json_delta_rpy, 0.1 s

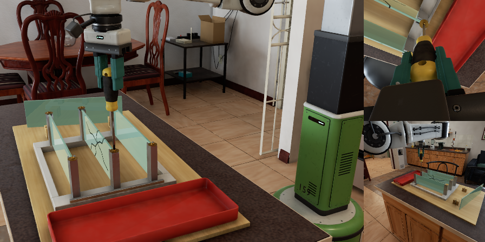R 869 236 304, -1 -1 -100, -60 80 0, 31. Base. Camera 1110 1123 551, -40 -85 -35, -90 43 1

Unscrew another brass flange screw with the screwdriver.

{"arm": {"grip": 0.23}}
